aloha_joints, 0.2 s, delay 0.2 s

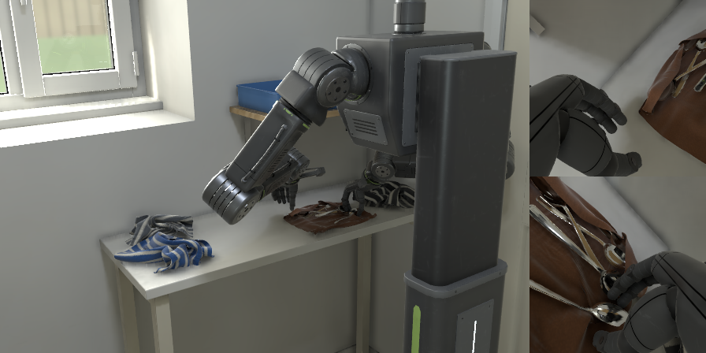R joints -3 34 -32 110 0 -55 42, 430 -182 814, 7 0 -100, 100 7 7, 33, tips 12 16 104, 20 62 105, 5 62 105, -8 33 55, -18 33 50. L joints 21 36 -60 118 2 -60 55, 432 52 887, 14 -13 -98, -94 30 -17, 30, tips 13 -18 104, 18 -61 105, 3 -61 105, -11 -61 102, -23 -62 92. Torso joints 823. Base. Camera -828 902 1420, 82 -50 -29, -53 -85 -3
[0.359, 0.636, -1.052, 2.060, 0.033, -1.050, 0.967, 0.37, 0.013, -0.018, 0.104, 0.018, -0.061, 0.105, 0.003, -0.061, 0.105, -0.011, -0.061, 0.102, -0.023, -0.062, 0.092, -0.045, 0.593, -0.566, 1.924, 0.003, -0.967, 0.742, 0.41, 0.012, 0.016, 0.104, 0.020, 0.062, 0.105, 0.005, 0.062, 0.105, -0.008, 0.033, 0.055, -0.018, 0.033, 0.050, 0.823, 0.000, 0.000, 0.000]

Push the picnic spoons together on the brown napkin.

[0.359, 0.636, -1.052, 2.060, 0.033, -1.050, 0.966, 0.37, 0.013, -0.018, 0.104, 0.018, -0.061, 0.105, 0.003, -0.061, 0.105, -0.011, -0.061, 0.102, -0.023, -0.062, 0.092, -0.044, 0.593, -0.567, 1.922, 0.004, -0.966, 0.741, 0.38, 0.013, 0.018, 0.104, 0.020, 0.060, 0.105, 0.005, 0.060, 0.105, -0.008, 0.033, 0.055, -0.018, 0.033, 0.050, 0.823, 0.000, 0.000, 0.000]
